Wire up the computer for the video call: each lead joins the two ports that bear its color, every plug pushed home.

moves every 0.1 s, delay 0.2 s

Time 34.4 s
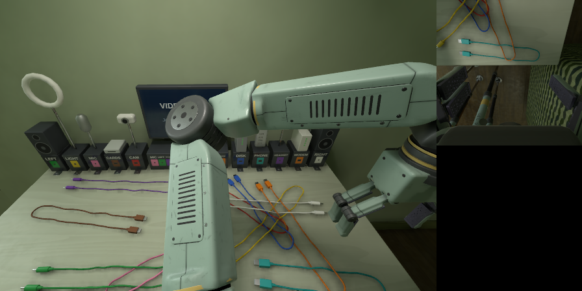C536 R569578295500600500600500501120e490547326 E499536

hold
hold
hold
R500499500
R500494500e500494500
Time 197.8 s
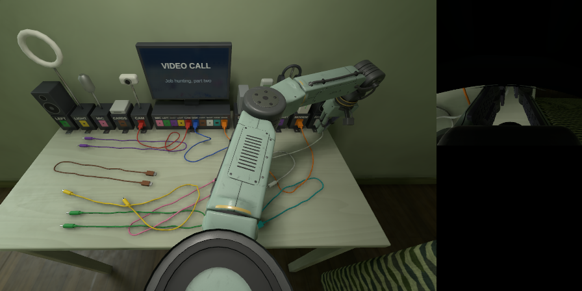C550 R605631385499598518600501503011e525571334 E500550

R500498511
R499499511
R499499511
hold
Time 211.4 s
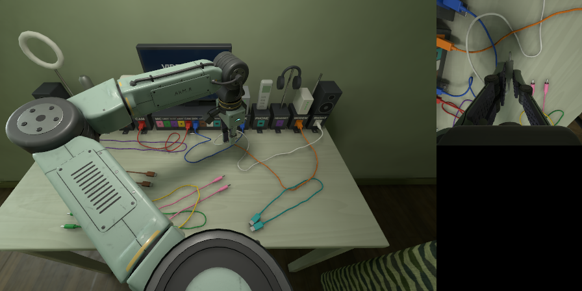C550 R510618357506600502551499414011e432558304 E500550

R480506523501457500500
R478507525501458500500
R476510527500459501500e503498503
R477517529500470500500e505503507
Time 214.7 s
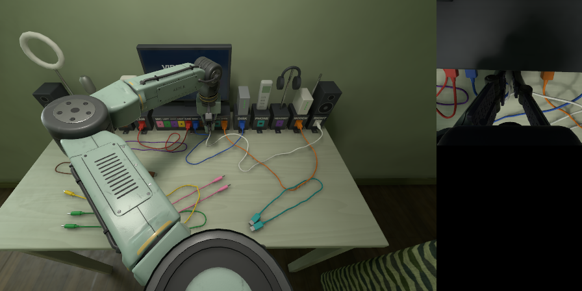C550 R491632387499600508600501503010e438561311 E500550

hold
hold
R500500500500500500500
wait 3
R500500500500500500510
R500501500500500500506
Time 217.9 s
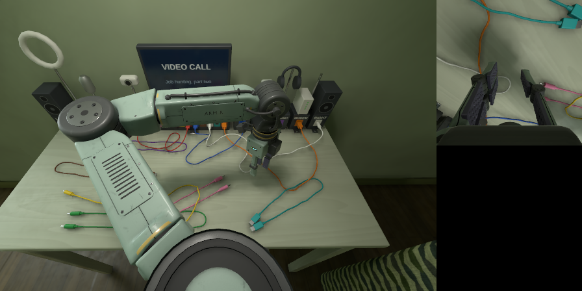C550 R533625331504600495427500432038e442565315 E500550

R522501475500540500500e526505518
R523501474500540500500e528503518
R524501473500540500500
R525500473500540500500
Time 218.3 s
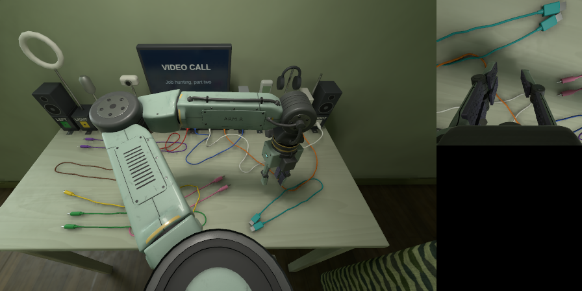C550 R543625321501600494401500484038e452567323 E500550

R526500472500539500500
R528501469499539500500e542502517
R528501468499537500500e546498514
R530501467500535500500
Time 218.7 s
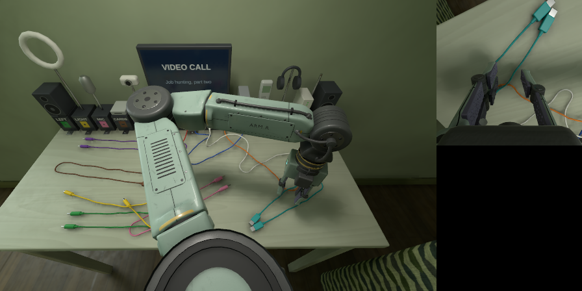C550 R553625309497600495410499543038e467569331 E500550

R529501469500530499500
R522500476500519499500
R514500484499510499500
R507500492
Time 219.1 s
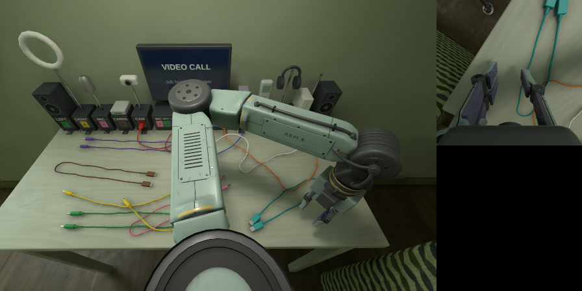C550 R566626295494600497442499581038e488569336 E500550

hold
R500500500500500500500
hold
hold
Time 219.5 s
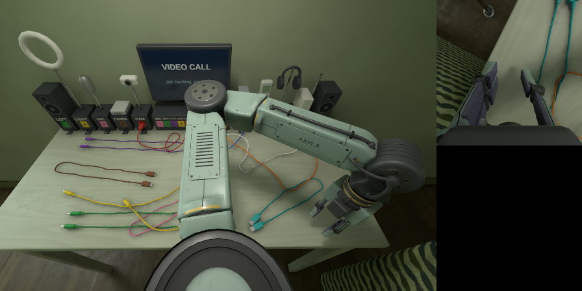C550 R569626291495600497450500586038e494569337 E500550

B500504500
B500511500
B500518500
B500525500
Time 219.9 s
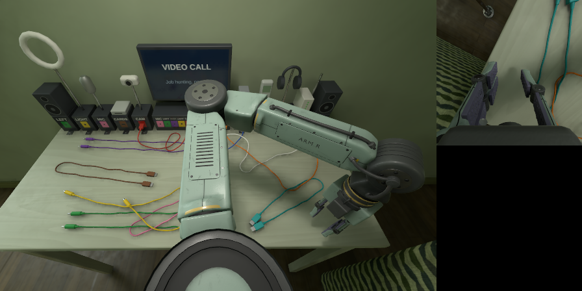C550 R569626291494600497450500586038e494569337 E500550

B500531500
B500536500
B500539501
B499540501
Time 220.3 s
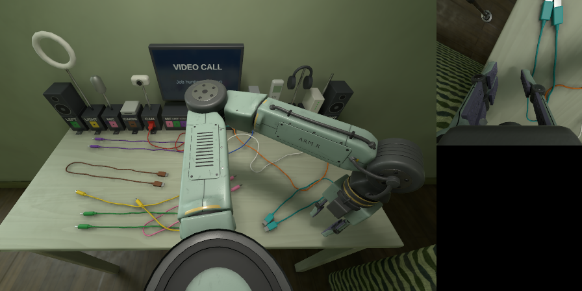C550 R569626291494600497450500586038e496569337 E500550

B499539500
B500537500
B500534500
B500530500
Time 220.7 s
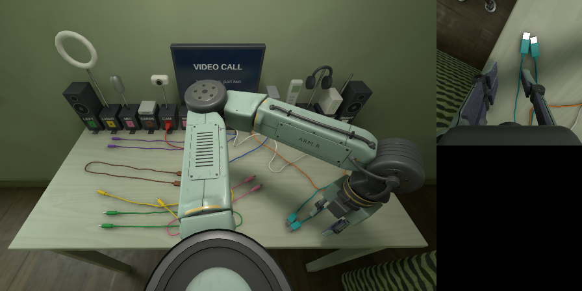C550 R569626291495600497450500586038e496569337 E500550

B500524500
B500517500
B500509500
hold
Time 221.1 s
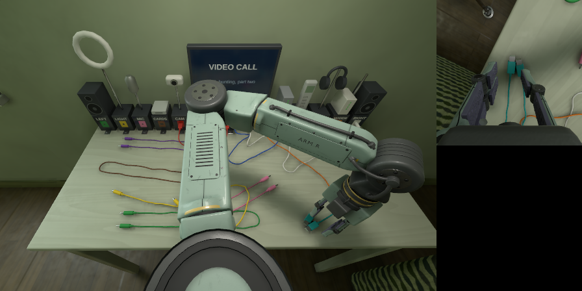C550 R570626291495600497450500586038e495569337 E500550

hold
hold
hold
hold
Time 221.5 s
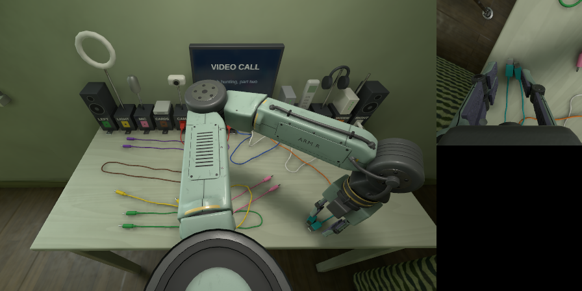C550 R569626291495600497450500586038e494569337 E500550

R506504503500501499481
R512509506501502498500
R522517511502505497500
R528523514502507496500
R522526511501506497500
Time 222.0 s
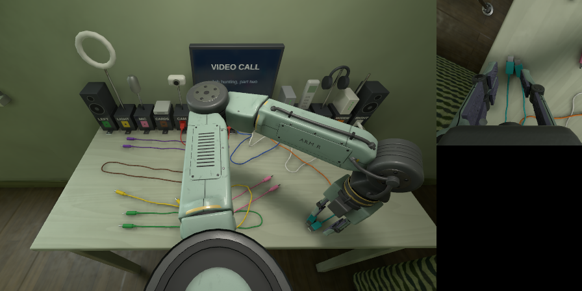C550 R572628292496600497451500587034e495570337 E500550

R511523506
R504517502
R501510500501500499531
R500505500
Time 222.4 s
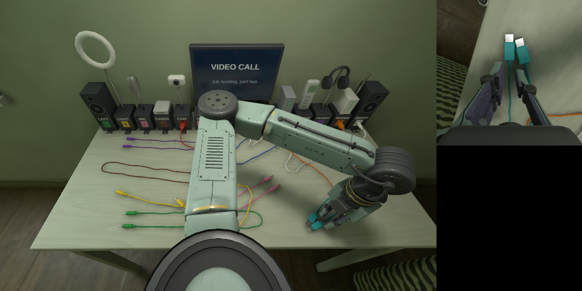C550 R580638296499600499458500591019e500576338 E500550

hold
hold
hold
hold
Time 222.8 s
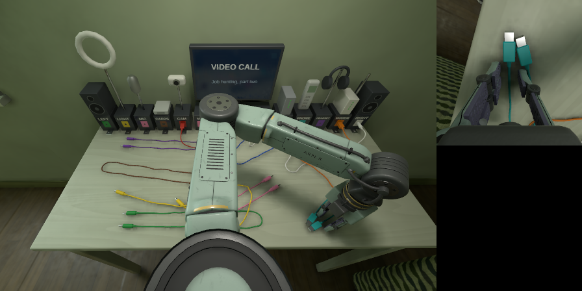C550 R581640297500600500458500591032e500578338 E500550

hold
hold
R500500500500500500472
hold
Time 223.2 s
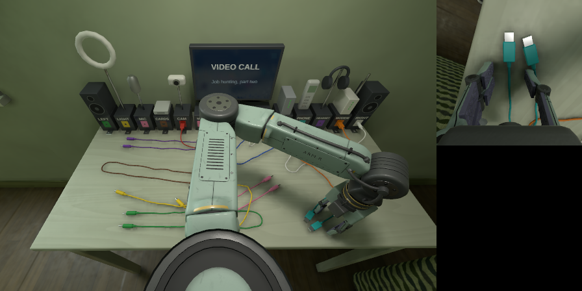C550 R581640296500600500458500591050e500578338 E500550

R499500499
R497500498
R496500498
R493500497
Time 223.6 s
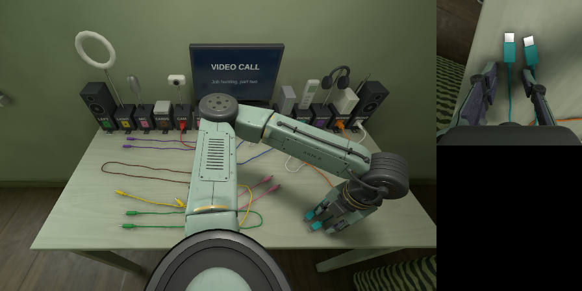C550 R580640296500600500458500591036e500578338 E500550

R491500496
R490500495498500503500
R491500496497500506500
R494500498
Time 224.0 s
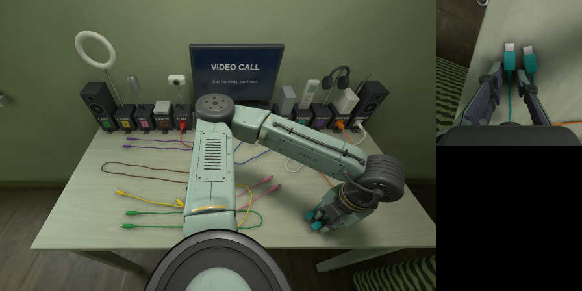C550 R577640295500600500458500591022e498578338 E500550

R496500498499500502478
R498501499
hold
hold
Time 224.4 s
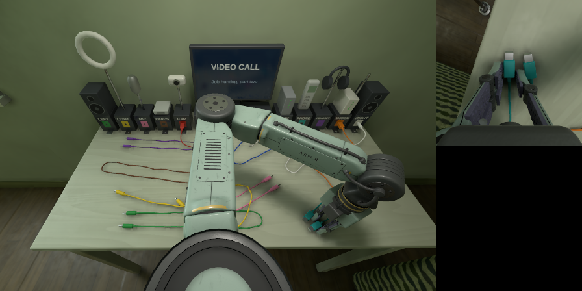C550 R575640294494600497458500591019e498578338 E500550

hold
hold
hold
hold
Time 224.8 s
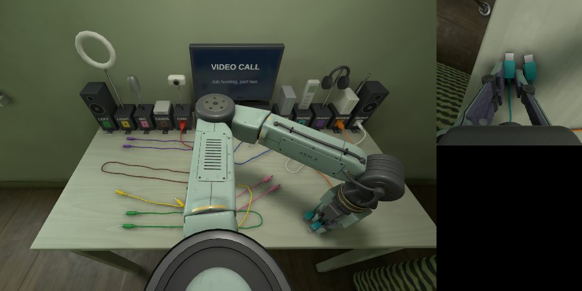C550 R575640294494600497458501591016e498578338 E500550

hold
hold
R500492500500500500504
R500483501500498500500
R500472504500487500500
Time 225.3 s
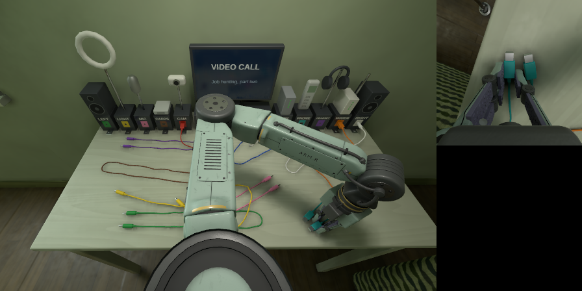C550 R575640294494600497458501591016e498578338 E500550

R502464509500475500500
R503466517500466500500e492478498
R504474523500461501500e490479498
R504480527500458501500e489484498
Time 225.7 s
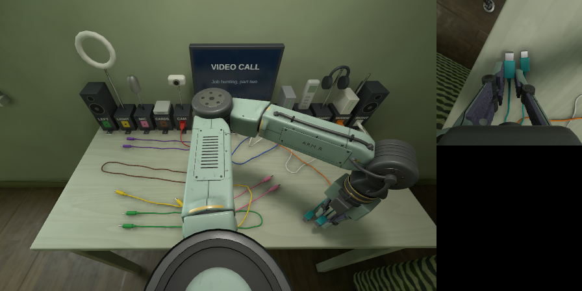C550 R575629296495600496442500581016e497573337 E500550

R504485527500459500500e488488498
R504490526500459500500e489490498
R505492527500458500500e490491498
R505494526501459500500e492491498
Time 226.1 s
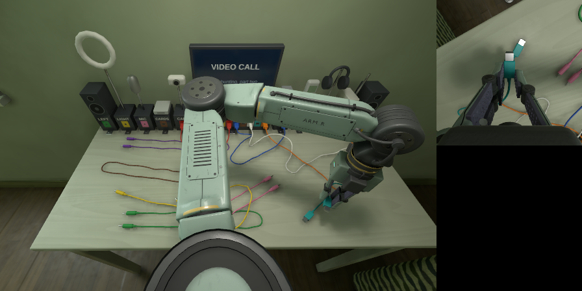C550 R577620306498600494407500536016e492566337 E500550

R504496525501459500500e492491498
R504497525501459500500e493491498
R504498525500459500500e495491498
R504499525500458500500e497489497
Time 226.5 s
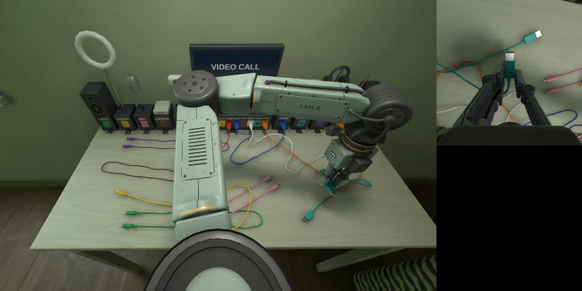C550 R579617317501600494403500475016e489563336 E500550

R504499525500459500500
R504499524500460500500
R504500524501459500500e500490498
R503502524501458500500e501490498
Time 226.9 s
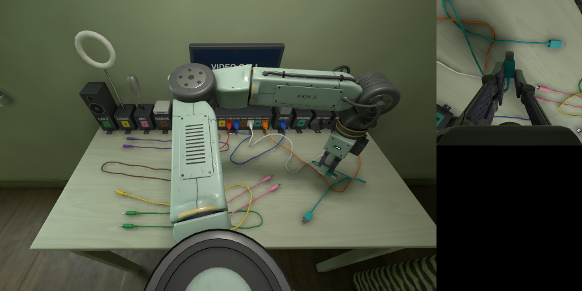C550 R580617328505600495435499424016e487558335 E500550

R504502524500458500500e503493499
R504502525500459500500e505493499
R504502525501458500500e507493499
R504503526501458500500e507493499
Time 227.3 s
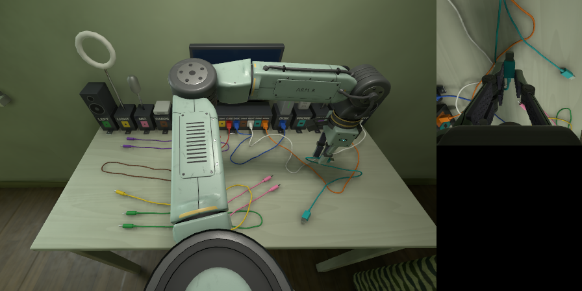C550 R582617338506600499490499400016e488556334 E500550

R504503526500459500500e509494499
R504504528500458500500e511496500
R504504528500458500500e512497500
R504504529501459500500e513497500
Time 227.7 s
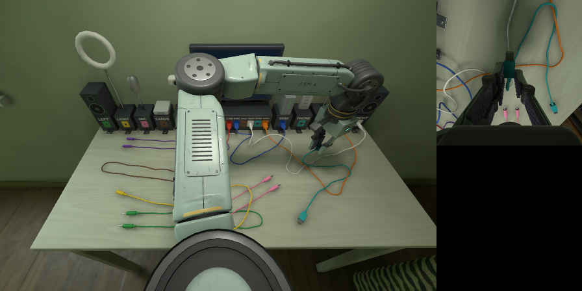C550 R584618349505600502549500413016e491553334 E500550

R504505531501459500500e516500501
R505506535501459500500e519502501
R506509538500462500500e522507502
R505516539501472500500e522512503
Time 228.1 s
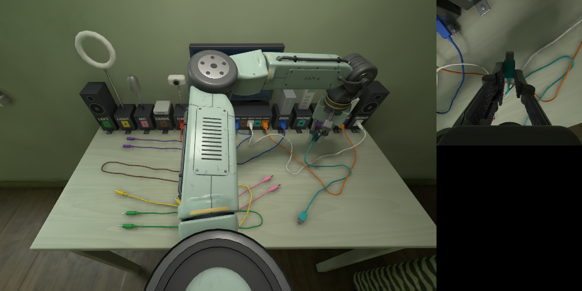C550 R586620362502600505590500457016e497552334 E500550

R505523537501482500500e521517503
R503524526e515517503
R501520513501498500500e507512502
R500510504
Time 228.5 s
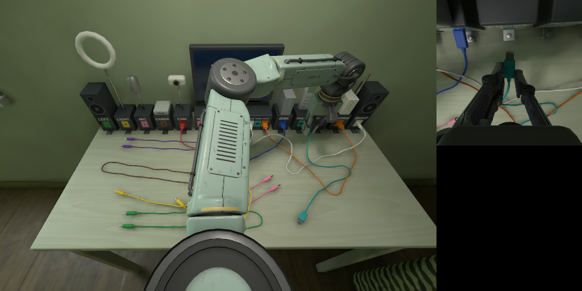C550 R588627378500600505600500498016e507557335 E500550

hold
R500501500
hold
hold
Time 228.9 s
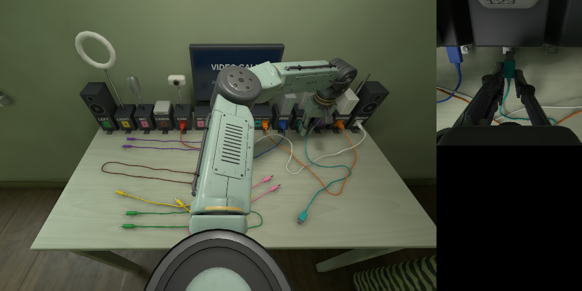C550 R588632381500600506600500500016e509560336 E500550

hold
R500499501500500500490
R499499503500499500500
R499500504
R500500505
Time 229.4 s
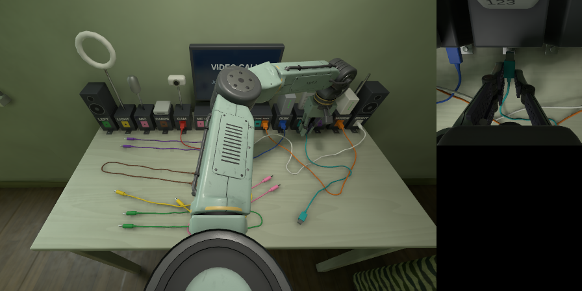C550 R588632382500600506600500500016e509561336 E500550

R500500505
R500500505
R500500506
R500500506
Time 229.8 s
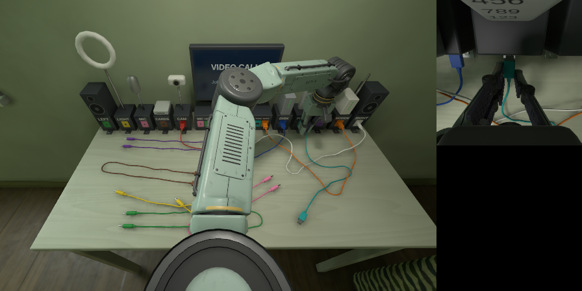C550 R588632383500600506600500501016e509561336 E500550

R500500506501500500500
R500500507
R500500508502500500500
R500500508
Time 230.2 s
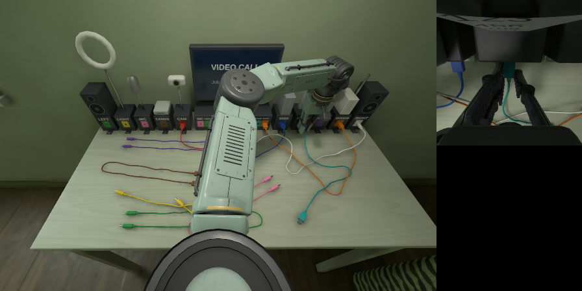C550 R588632386499600506600500501016e511562336 E500550

R500500510
R500500512
R500500514503500499500
R500500515
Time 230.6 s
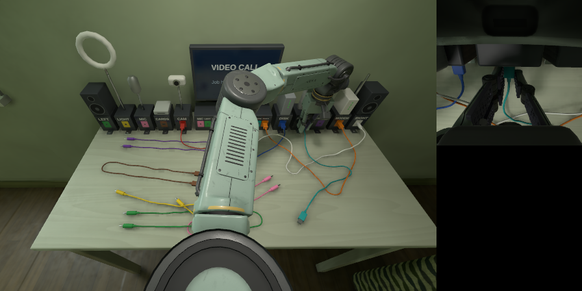C550 R588632387499600505600501501016e512563336 E500550

R500500515
R500500517
R500502501500500500500
hold
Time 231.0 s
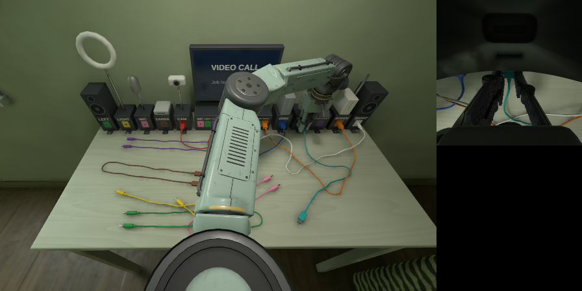C550 R588632388499600504600501502016e513564336 E500550

hold
hold
hold
hold
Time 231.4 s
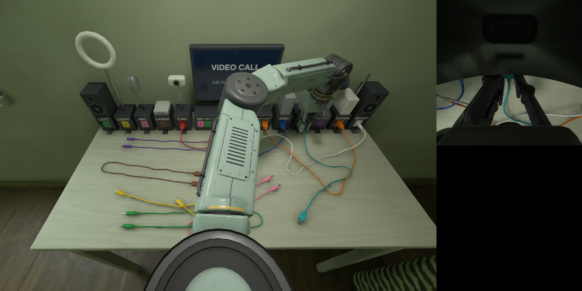C550 R588632387499600504600501502016e513564336 E500550

R500501500500500500500
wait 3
R500501500500500500510
R500500499501500499506
R500494497
R500485493500502500516
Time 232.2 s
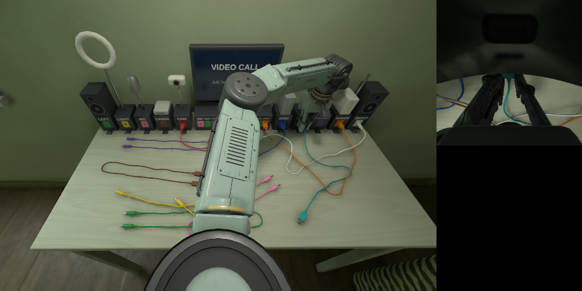C550 R588632387499600504600501502017e513564336 E500550

R499480481500509500500
R498481468500518500500
R494487462500529500500e474485499
R491494461499537501500e474490499
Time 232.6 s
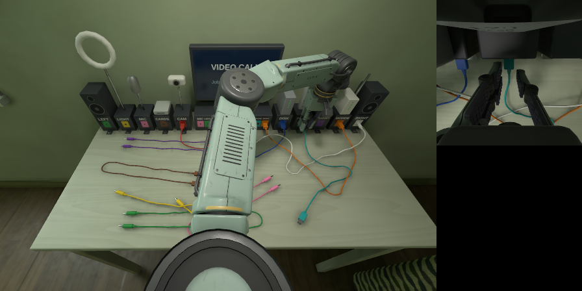C550 R588627383500600505600500496026e509561336 E500550

R490499464499541501500e475496499
R490501466499543501500e477499499
R490501468499544500500e478501499
R491501470499543500500e481505500
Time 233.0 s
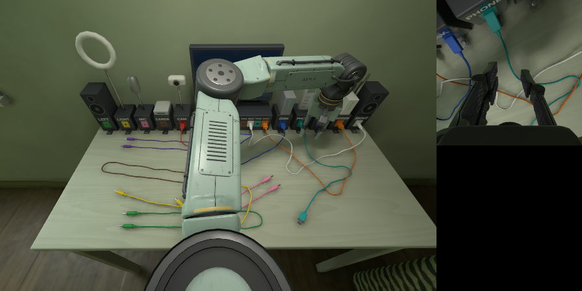C550 R585624368502600505587501450038e498556335 E500550

R491502472499542501500e485506500
R491502473499542501500e486503499
R492501474499542501500
R492501474499543500500
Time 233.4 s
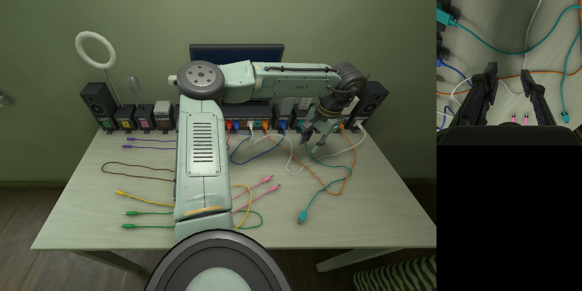C550 R581624355504600503540501408038e490558335 E500550

R492501474499542500500e490507500
R491501474500542501500e491503499
R491501474500542501500e492503499
R492501475499542500500e494508500
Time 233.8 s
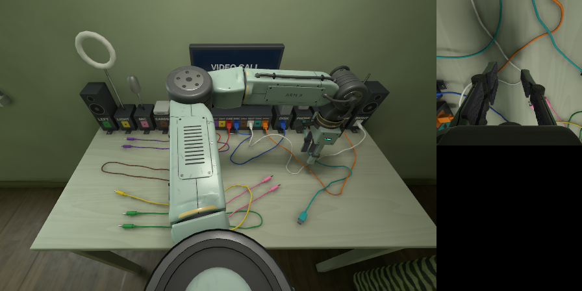C550 R577625344504600500479501402038e484560334 E500550

R492501475499542500500e494507500
R491501474500542501500e495506500
R491501473500542501500e496505500
R491501472499542501500e497505500
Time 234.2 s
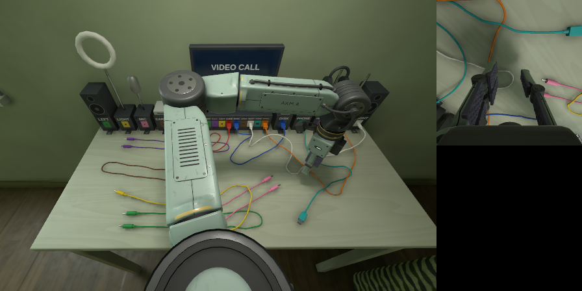C550 R573625332503600498426501433038e481562334 E500550

R491502472499541501500e498507501
R491501470500542500500e497507501
R490501468500543500500e500504500
R489502467499540501500e502503500
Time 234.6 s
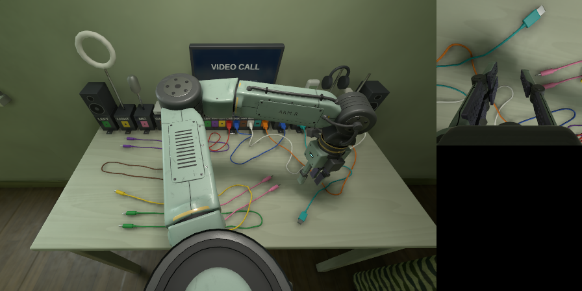C550 R569625321500600497401500488038e480564334 E500550

R488501465499538501500
R489501465499534500500
R491501472500523500500
R494501482500511501500
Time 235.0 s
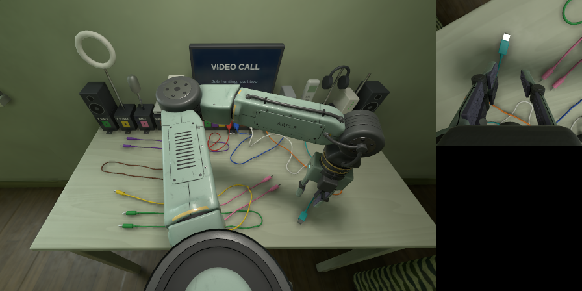C550 R565626307498600497411499546038e479566334 E500550

R497500491499505501500
R499500497
hold
hold
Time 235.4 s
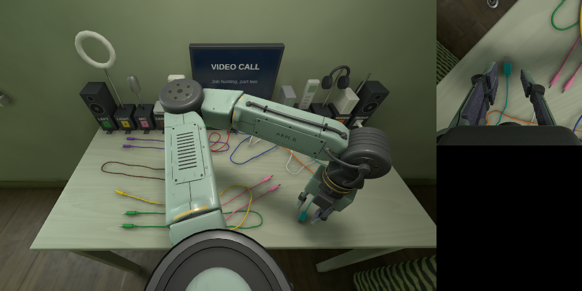C550 R562626298497600498425499566038e481567335 E500550

hold
R503505502500499499490
R506512505
R510521508499499500500e507507502
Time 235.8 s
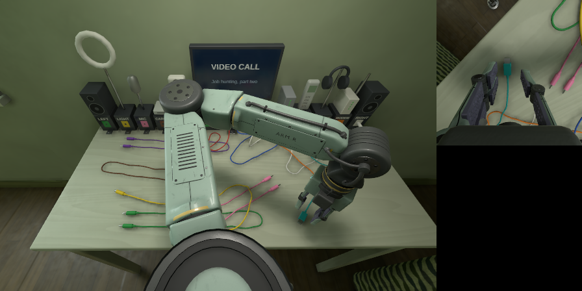C550 R562626298497600497425499566038e481568335 E500550

R511526510499498500500
R508525507
R503520503
R501513501
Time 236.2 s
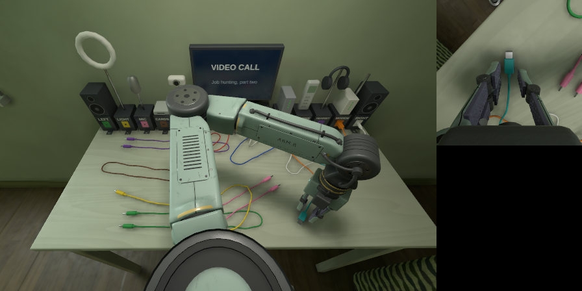C550 R566636301497600496423500564028e483571336 E500550

R500508500501500500472
hold
hold
hold
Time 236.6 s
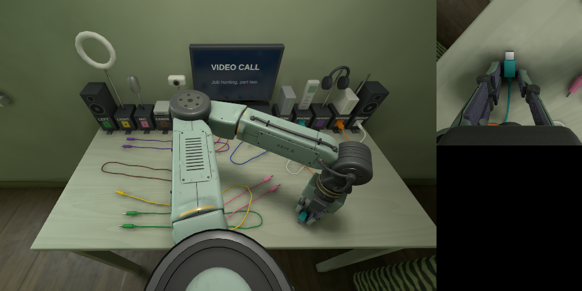C550 R567641302498600497423500564026e484575336 E500550

hold
hold
hold
hold
